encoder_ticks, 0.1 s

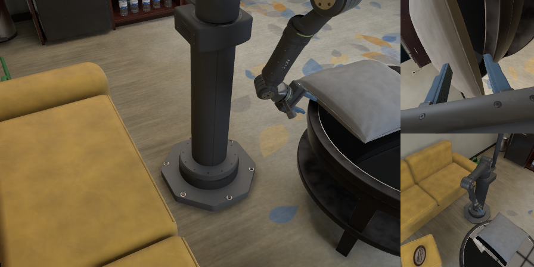R joints -13 89 110 -58 -66 -109, 300 242 567, 13 83 -54, -10 -53 -84, 53. Camera 1043 -589 1381, -65 34 -68, 45 89 1
1901,3064,3304,1385,1295,805,53

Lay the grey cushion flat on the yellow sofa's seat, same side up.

1852,3094,3255,1355,1252,820,53
